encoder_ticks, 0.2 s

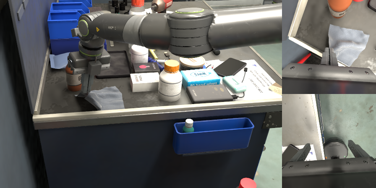R joints 60 -21 57 -5 -115 28, 596 65 992, 0 0 -100, 0 -100 0, 110. L joints -12 86 54 90 -68 -15, 303 819 973, 9 16 -98, 40 -91 -11, 2. Torso joints 761. Camera -534 794 1496, 82 -14 -55, -15 -99 3
2734,1811,2701,1995,742,2368,110,1910,3031,2665,3072,1270,1877,2,761

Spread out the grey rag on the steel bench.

2735,1811,2699,1996,743,2369,110,1866,3038,2672,3077,1278,1949,4,761
